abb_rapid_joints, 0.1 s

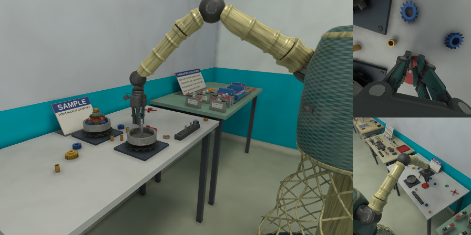R joints 122 9 -8 79 3 -42 18, 870 -394 57, 1 0 -100, -54 -84 -1, 16. Torso joints 634. Base. Camera 715 767 483, -4 -94 -33, -100 3 3
MoveAbsJ [121.5,9.4,-7.7,78.7,3.0,-41.7,18.1], vmax, fine, tool0;
g_MoveTo 16.1;
Set_torso [633.8];
Set_base [0.0,0.0,0.0];

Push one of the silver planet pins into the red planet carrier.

MoveAbsJ [122.8,9.2,-7.9,79.1,3.0,-42.6,18.2], vmax, fine, tool0;
